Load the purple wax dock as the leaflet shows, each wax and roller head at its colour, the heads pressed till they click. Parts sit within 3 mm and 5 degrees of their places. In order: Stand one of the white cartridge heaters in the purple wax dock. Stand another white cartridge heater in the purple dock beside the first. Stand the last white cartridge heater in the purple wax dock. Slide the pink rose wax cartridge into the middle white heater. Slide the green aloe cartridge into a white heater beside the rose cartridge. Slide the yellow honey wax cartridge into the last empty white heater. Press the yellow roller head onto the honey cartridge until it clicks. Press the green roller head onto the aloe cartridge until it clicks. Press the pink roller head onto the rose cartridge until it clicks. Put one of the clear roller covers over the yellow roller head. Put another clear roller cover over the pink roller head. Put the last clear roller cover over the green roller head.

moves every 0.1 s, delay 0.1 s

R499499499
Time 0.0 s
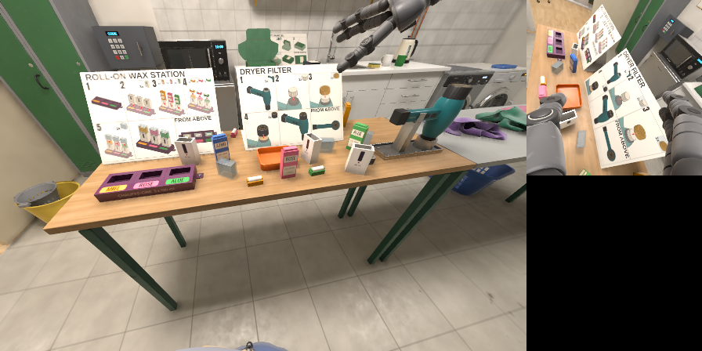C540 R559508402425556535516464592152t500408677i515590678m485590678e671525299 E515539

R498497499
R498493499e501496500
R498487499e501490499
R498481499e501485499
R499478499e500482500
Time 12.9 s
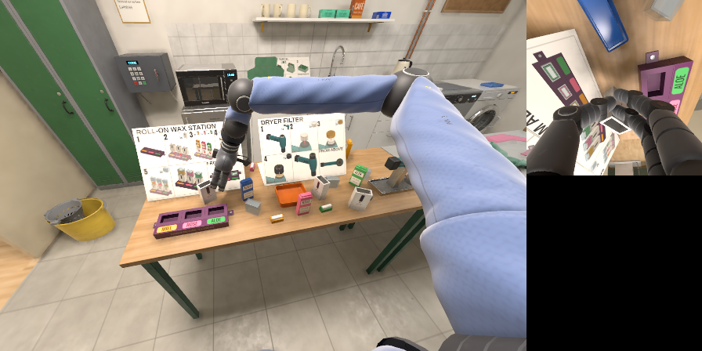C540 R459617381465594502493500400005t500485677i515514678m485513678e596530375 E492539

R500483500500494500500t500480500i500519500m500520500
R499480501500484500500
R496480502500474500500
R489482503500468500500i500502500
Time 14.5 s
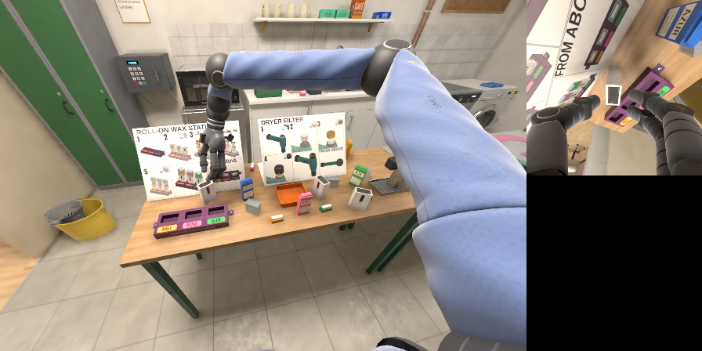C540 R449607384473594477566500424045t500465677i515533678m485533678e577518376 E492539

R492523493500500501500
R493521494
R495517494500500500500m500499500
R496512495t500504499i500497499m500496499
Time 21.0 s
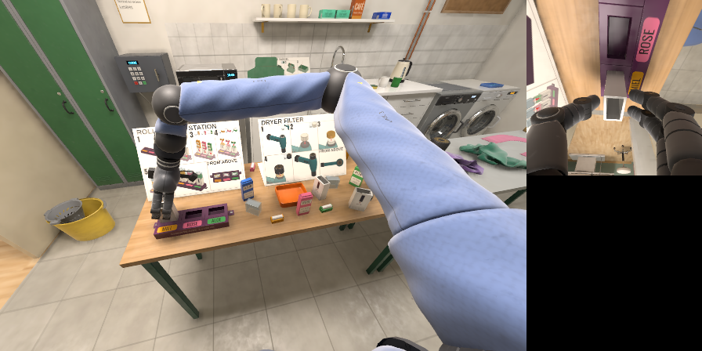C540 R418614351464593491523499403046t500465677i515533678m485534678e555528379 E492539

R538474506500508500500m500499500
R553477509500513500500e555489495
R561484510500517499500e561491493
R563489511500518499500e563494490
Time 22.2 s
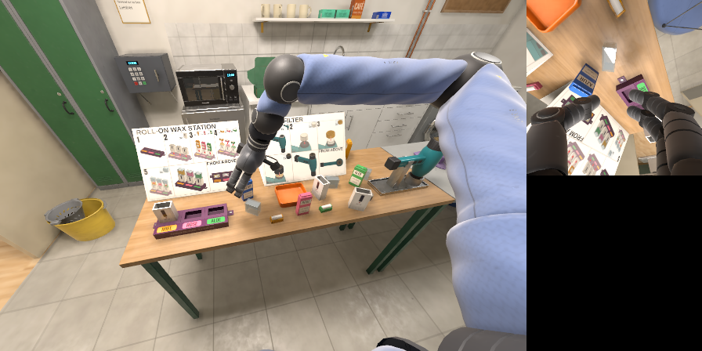C540 R491602366468593515456499410046t500465677i515533678m485533678e627523360 E492539

R565499512500518498500
R564498512500518498500t500501500
R565498512500518499500
R564498511499518499500e548509459
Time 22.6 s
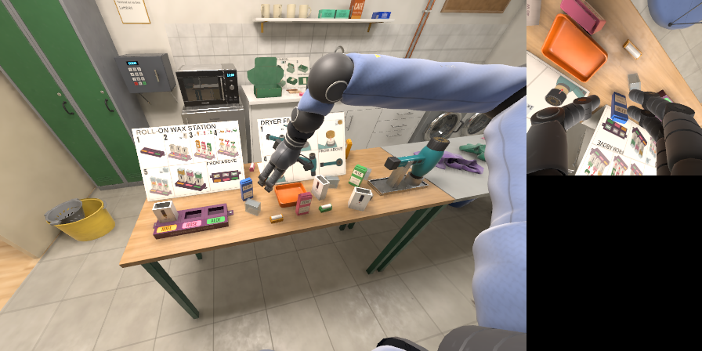C540 R518602371473594522435499424045t500465677i515533678m485533678e650527345 E492539

R564498512499519498500e545507459
R563498513500518498500e540511460
R562500513500518498500e537511460
R557502512500516499500e532500458
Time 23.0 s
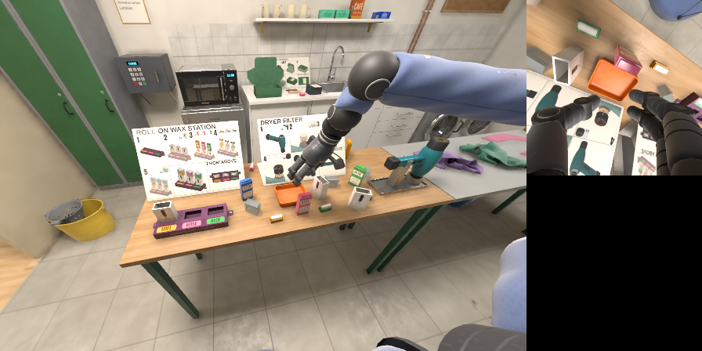C540 R546602377480594527417499444045t500466677i515533678m485533678e667530328 E492539

R547503510500514499500e524491463
R532505508500509499500e516491473
R519506506500505499500e509493483
R508504503500502499500e505497491
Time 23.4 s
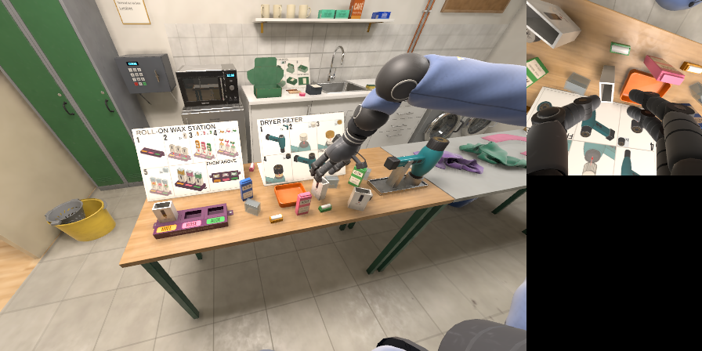C540 R563604382486594529409499459045t500466677i515533678m485533678e674526317 E492539

hold
R499499499
hold
R499499499
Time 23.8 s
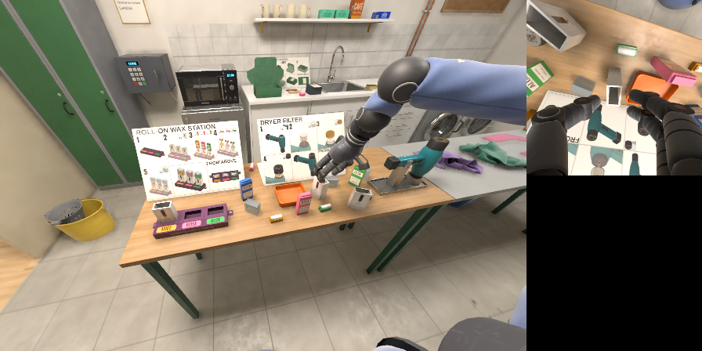C540 R565605382487595530408500460045t500466677i515533678m485533678e674526316 E492539

R498503501
R497509504e499500501
R496517507e497496502
R495521508501500499500e497500505
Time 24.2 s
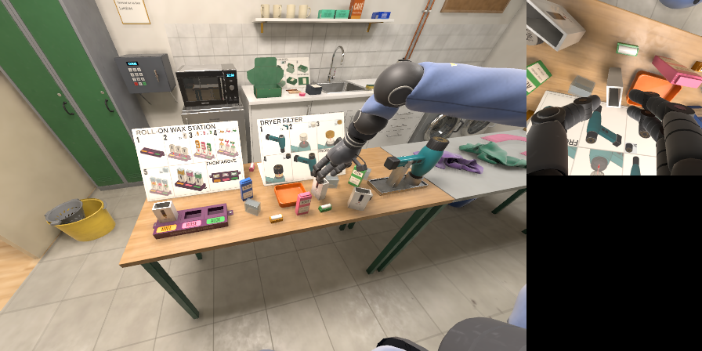C540 R564609384487595529408500460045t500466677i515533678m485533678e673524318 E492539

R496520507e497506506
R497517505t500502500i500497500m500498500
R498511503t500504499m500496499
R498507501t500502500i500498500m500498500
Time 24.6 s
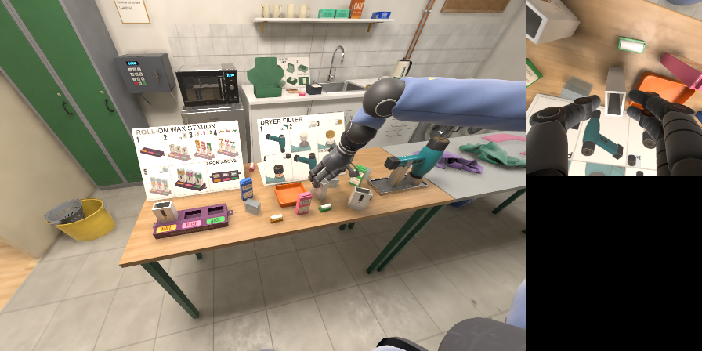C540 R563617387488595530408501460041t500468676i515531678m485531678e672526320 E492539

R498503500t500505499i500497499m500495499
Rt500499500i500500501m500501500
Ri500500501m500501500
Rt500503500i500497500m500496500
Ri500494499m500496500
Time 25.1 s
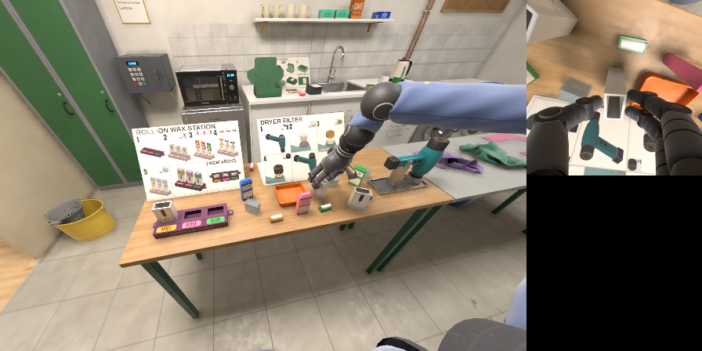C540 R563618387488595530408501460039t500469676i515530679m485530678e671526321 E492539

R499499499m500495500
Rt500503501i500495500m500496500
Rt500503500i500500501m500495500
Rt500502500i500499500m500499500
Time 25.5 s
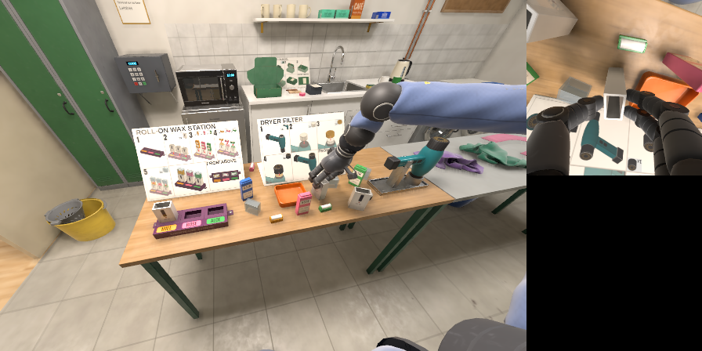C540 R563618387487594530408501460030t500473677i515525678m485525678e671526321 E492539

Rt500507497i500494498m500495498
Rt500512495i500490496m500491496
Rt500513495i500489496m500490496
Rt500513496i500489497m500489497
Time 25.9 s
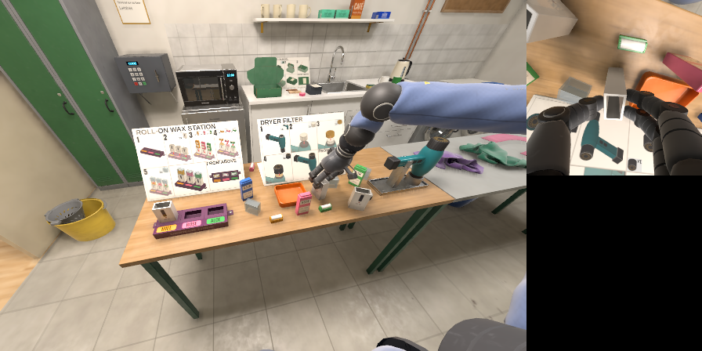C540 R563619387487595530408501460027t500475676i515524677m485524677e671527321 E492539

hold
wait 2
R498490498
R495480498500499501500
R483467495500494500500
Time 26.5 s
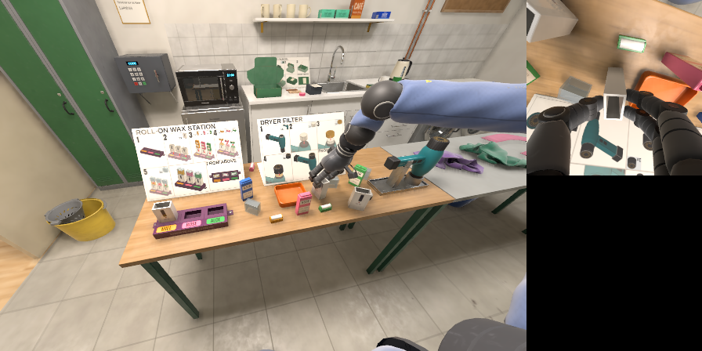C540 R562615387487594530409500459027t500475676i515524678m485524678e671525320 E492539

R470459491499489500500e488478508
R456455489500484500500e481472513
R450456487500481500500e478471515
R445463485500480500500e473474520
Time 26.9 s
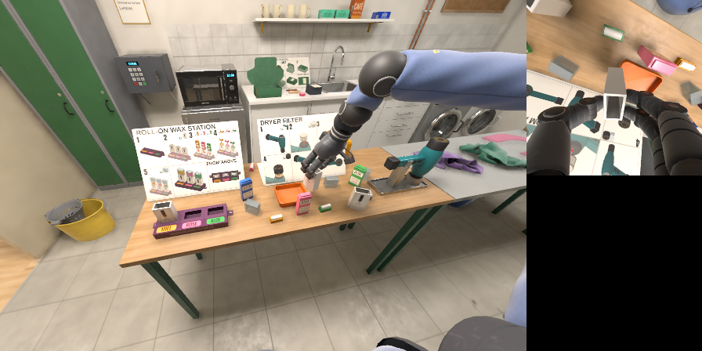C540 R546598383481594527419500441027t500475676i515524678m485524678e663514326 E492539

R441470485500481500500e469476524
R437480484499481500500e464479528
R434486484499480500500e460482530
R433490483500480501500e458485530
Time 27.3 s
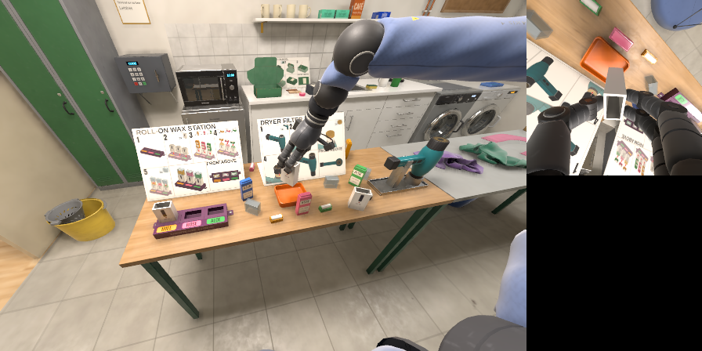C540 R521589377475595520439500421027t500475676i515524678m485524678e647503338 E492539

R433492483500480501500e456487529
R433494483500480501500e454489529
R433498483500480501500e451493529
R433504483500480501500e449497529
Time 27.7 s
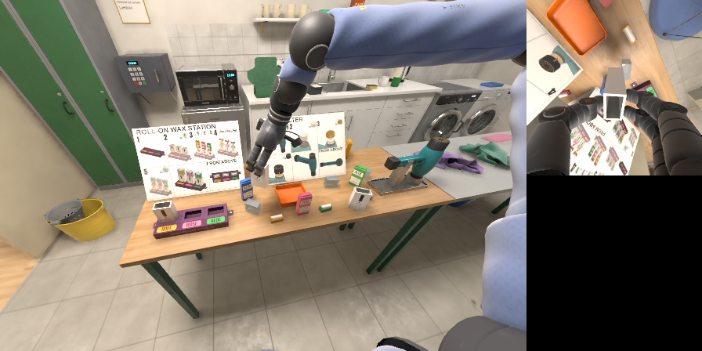C540 R493587369470595512464500407027t500475676i515524678m485524678e625496351 E492539

R434509484500481501500e447502529
R435515484500481501500e445507529
R435519484500480501500e443509527
R435522484500480501500e442512525
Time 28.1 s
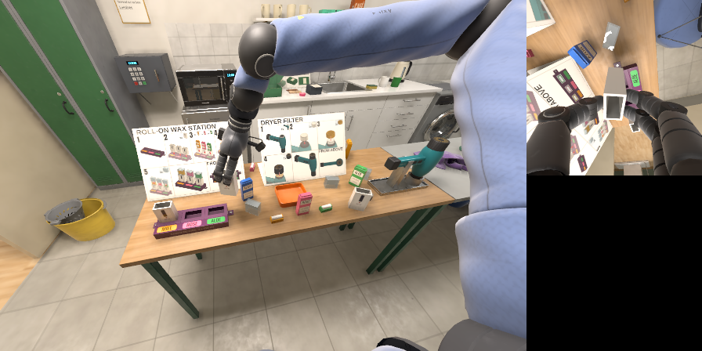C540 R466593362468595503491500400027t500475676i515524678m485524678e600496362 E492539

R438524485500481501500e441513522
R446523486500483501500e449515519
R455522489500486501500e457516515
R469519492500490501500e470514510
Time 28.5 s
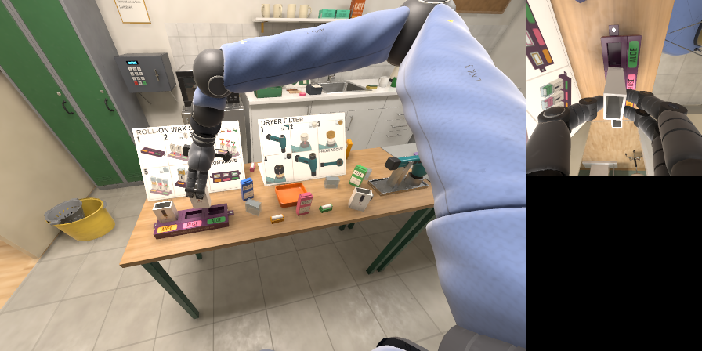C540 R443603356469595494516499401027t500475676i515524678m485524678e577500370 E492539

R481515495500495501500
R492507497
R497502499
hold
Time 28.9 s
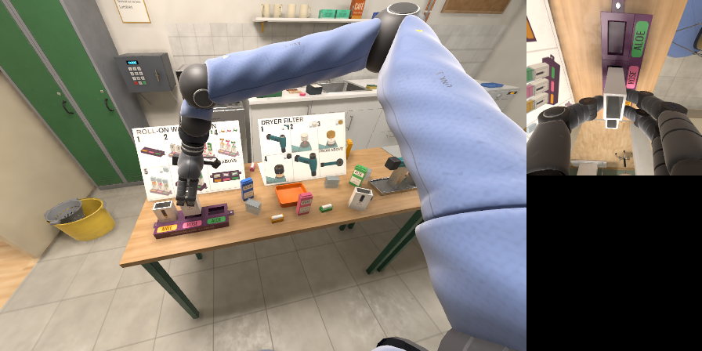C540 R438607355468595493521499402027t500475676i515524678m485524678e572503371 E492539

hold
R498501500501499501500
R497504500
R498506499
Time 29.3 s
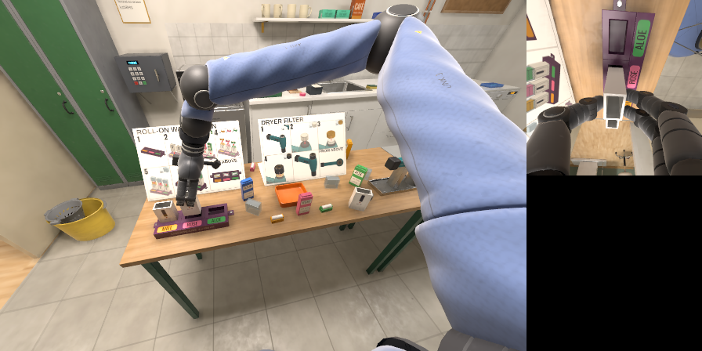C540 R438608356467594493522500402027t500475676i515524678m485524678e572504372 E492539

R499507499
R499507499
R499508499
R499509499
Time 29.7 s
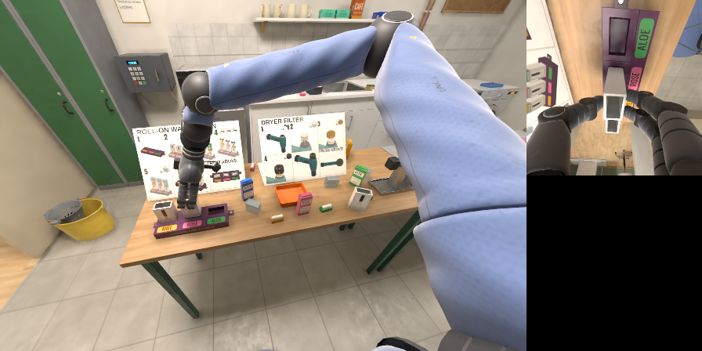C540 R438612356467594493522500402027t500475676i515524678m485524678e571506373 E492539

R500510499
R499508499
R499505499
R499502499
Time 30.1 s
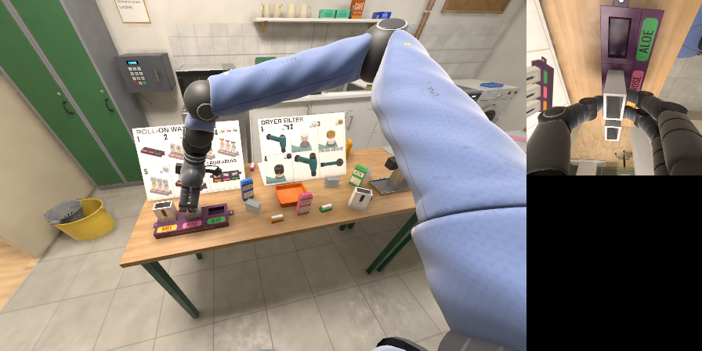C540 R438615356467594493522500402027t500475676i515524678m485524678e570509373 E492539

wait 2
R499500499t500507498i500495499m500495499
Rt500501500i500499500m500499500
Rt500498500i500501500m500501500
Rt500497500i500503500m500503500
Rt500496500i500504500m500504500
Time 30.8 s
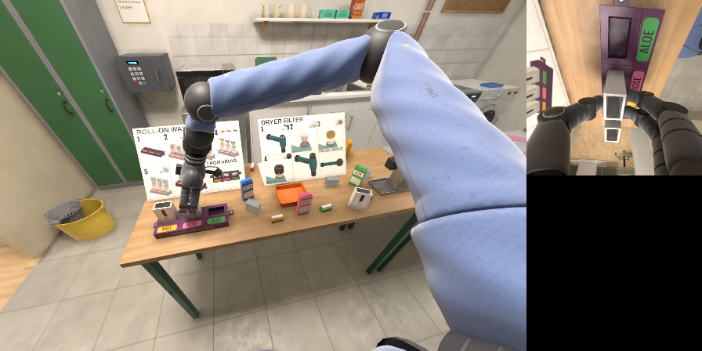C540 R438616356467594493522500402031t500472676i515526678m485526678e570509374 E492539

Rt500493500i500508500m500508500
Ri500506500m500506500
Rm500504500
hold
